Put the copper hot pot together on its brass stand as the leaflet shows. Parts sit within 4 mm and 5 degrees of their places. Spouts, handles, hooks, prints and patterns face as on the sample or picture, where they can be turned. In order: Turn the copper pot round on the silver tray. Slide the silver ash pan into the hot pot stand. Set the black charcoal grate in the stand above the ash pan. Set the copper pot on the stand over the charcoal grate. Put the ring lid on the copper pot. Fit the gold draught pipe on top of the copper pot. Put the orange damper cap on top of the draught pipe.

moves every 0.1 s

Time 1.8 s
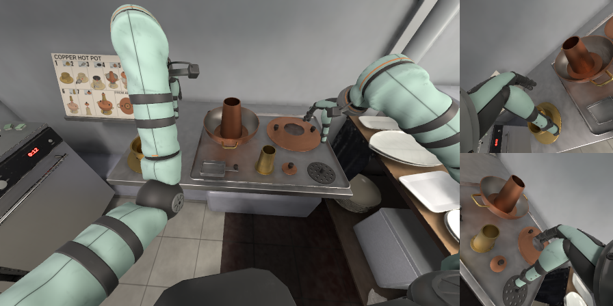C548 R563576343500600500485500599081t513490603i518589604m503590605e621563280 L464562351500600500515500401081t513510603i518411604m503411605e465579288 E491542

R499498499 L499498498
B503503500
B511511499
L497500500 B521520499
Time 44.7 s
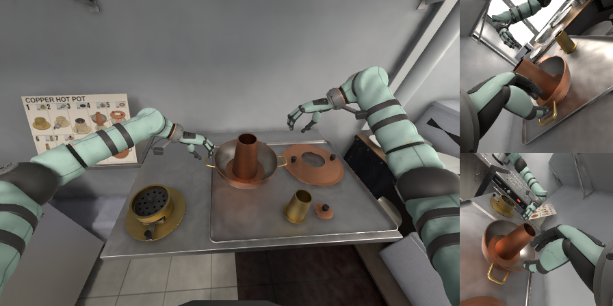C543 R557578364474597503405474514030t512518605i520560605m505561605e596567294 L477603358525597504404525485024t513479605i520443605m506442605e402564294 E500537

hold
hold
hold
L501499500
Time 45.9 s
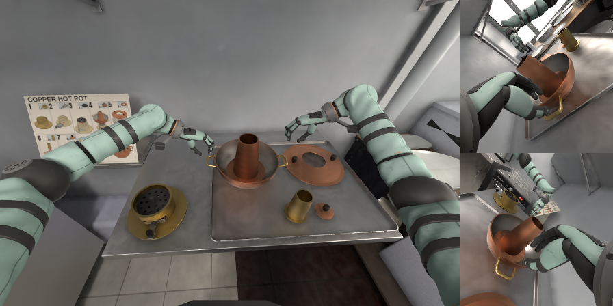C543 R558592365474597503404474514023t513523604i520559605m505559605e596574293 L477603364525597504404526485024t513479605i520443605m506442605e408564297 E500537

R500538500t500498500i500498500 L501504506
R498531500 L501508503
R497522500 L500510501
R497511500 L499507499
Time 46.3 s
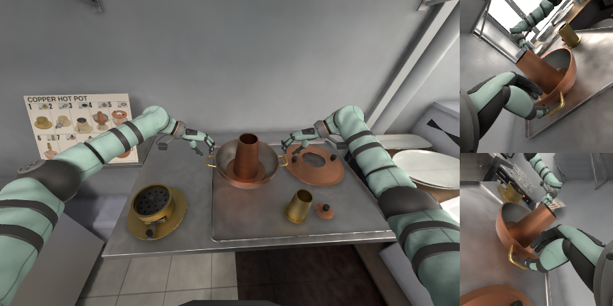C543 R558606366474597503405474514023t513522604i520557605m505558605e593580292 L477607366525597504404526485024t513479605i520443605m506442605e411566298 E500537

Rt500499500
R499498498
hold
R500500498 L500500499
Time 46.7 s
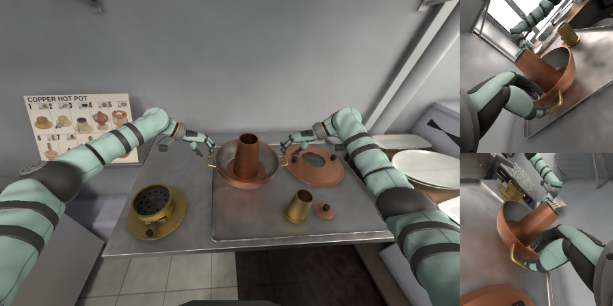C543 R558607366474597503404474514024t513521604i520557605m505558605e593580292 L477607366525597504404526485024t513479605i520443605m506442605e411567298 E500537

R500508499501500500500 L500507499
R499516499 L500516498
R499520498 L500521498
R500520498 L500520499
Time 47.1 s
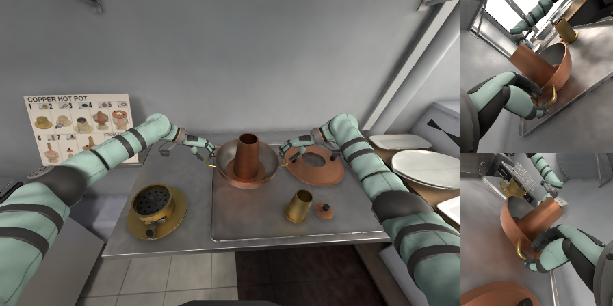C543 R558614366474597504404474514024t513521604i520557605m505558605e592583292 L477614366525597504404526485024t513479605i520443605m506442605e412571298 E500537

R500516498 L500516499
R499511498 L500511498
L500504498
R499500499
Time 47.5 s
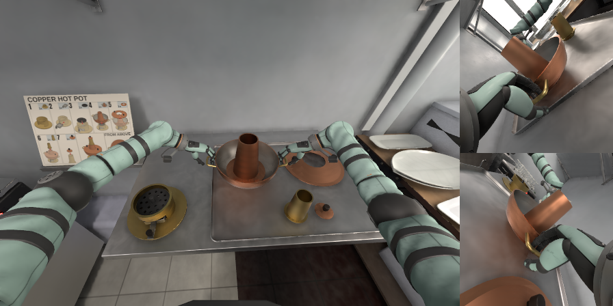C543 R558620366474597504404474514023t513521604i520557605m505557605e590585291 L477620366525597504404526485024t513479605i520443605m505443605e414574297 E500537

hold
R499498498500500499500
hold
Rm501502501
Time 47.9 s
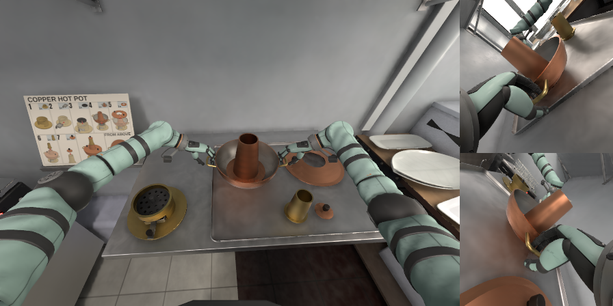C543 R558620366475597504404474514023t513521604i520557605m505557605e590585291 L477620366525597504404526485024t513479605i520443605m505443605e414574298 E500537

Rt500502500i500498500m501499500 Lt500497500i500503500m500502501
Rt500504500i500496500m500496500 Lt500494500i500505500m500504501
Rm500495500 Li500505500m500505500
Rt500504500i500496500 Lt500495500i500505500m500506500
R500498499t500503500i500496500m500496500 Lt500495500i500505500m500506500
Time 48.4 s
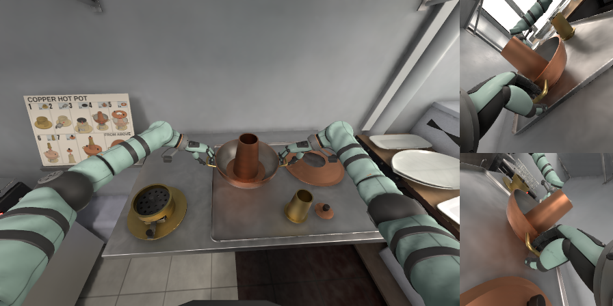C543 R558620366475597504404475514015t513525604i520554605m505552605e590585291 L477620366525597504404526485013t513474605i520448605m505448605e414574298 E500537

Rt500503500i500496500m500495500 Lt500495500i500505500m500505500
Rt500503500i500496500m500495500 Lt500495500i500506500m500506500
Rt500504500i500496500m500495500 Lt500495500i500506500m500506500
Ri500496500m500495500 Lt500495500i500506500m500506500
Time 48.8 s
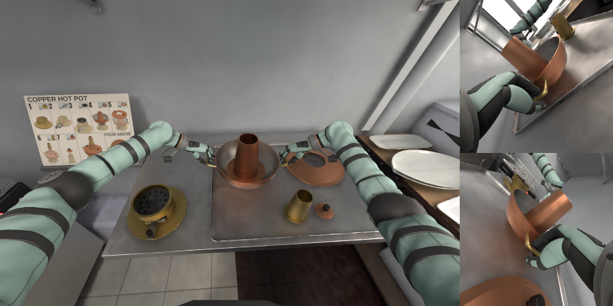C543 R558620366475597504404475514007t513529604i520549605m505547605e590585292 L477620366525597504404526485002t513468605i520453606m505454606e414574298 E500537

Rt500504500i500495500m500495500 Lt500495499i500501499m500504499
Rt499504500i500495500m500496500 Lt500492497i498506498m499505497
Rt499504500i500497500m500500499 Lt502479489i497512494m499510493
Rt500504500i500500499m500501499 Lt504469481i495518491m498516489
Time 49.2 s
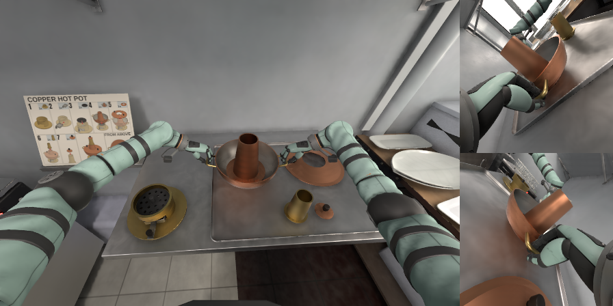C543 R558620366475597504404475514000t513533604i520546606m506544606e590585291 L477620366525597504404526485000t513464604i520455606m506457605e414574297 E500537

Rt500504500i500501499 Lt505469480i495518490m498516489
Rt501507497i499494498m499494498 L499497498t504470481i494518491
Rt502519491i497487496m499488495 Lm498515490
Rt505529481i495481492m498482490 Lt504472482
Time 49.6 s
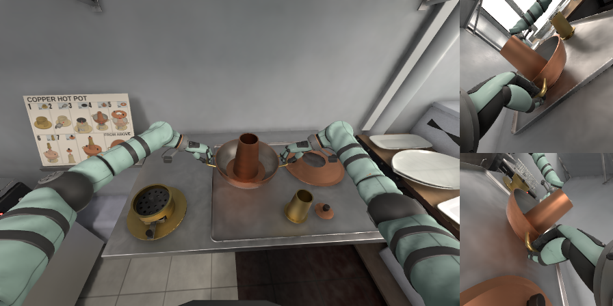C543 R558620366475597504404475514000t513537603i520545605m506543605e590585291 L477620366525597504404525485000t513461602i521457605m505460603e414574297 E500537

Rt505531480i495481490m498483489
Ri494481490m496484489
R500495497 L499494498
R500488497m498485490 L499488498
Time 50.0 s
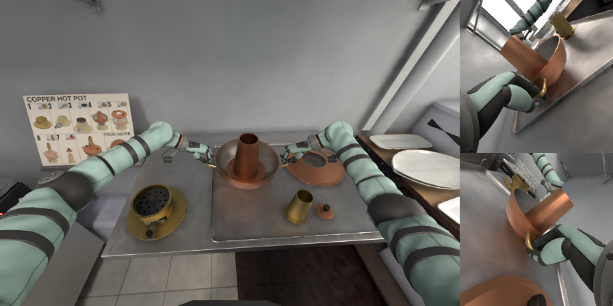C543 R558620366475597504404475514000t513539603i521543605m505540604e590585291 L477620366525597504404525485000t513461602i521457605m505460603e414574297 E500537

R499480497 L498481497e497488502
R492476494 L491477492500499500500e487487498
R484476489501499500500 L483475486e478490491
R475478483 L474476480500499499500e471491487
